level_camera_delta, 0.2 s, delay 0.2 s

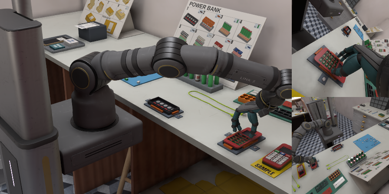R 295 601 1005, 0 100 0, -63 0 78, 39, tips 12 13 104, 20 67 107, 3 63 106. Base. Camera 640, 0 44 90, 100 0 0

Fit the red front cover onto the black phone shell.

R500508500500500500511t500494499i499504498m501507499
